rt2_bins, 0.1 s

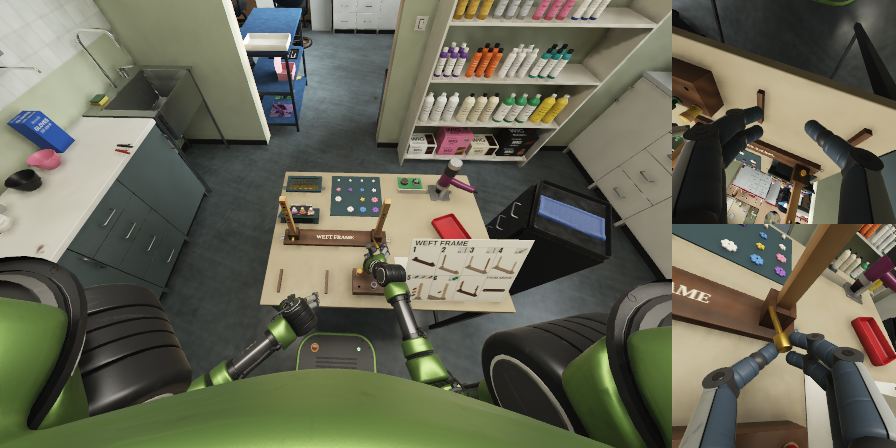R 502 -161 85, 78 -25 -57, 10 -85 51, 9, tips 0 -14 145, 12 14 146, -12 9 145. L 287 121 89, 45 -23 -86, -8 95 -29, 45, tips 0 32 146, 12 -31 147, -12 -30 146. Base. Camera 99 3 956, 51 2 -86, 4 -100 0

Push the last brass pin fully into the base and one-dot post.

0 127 128 123 139 128 118 255 128 128 128 128 128 128 128 128 128 127 128 127 129 128 125 163 128 128 128 128 128 128 128 128 128 128 128 128
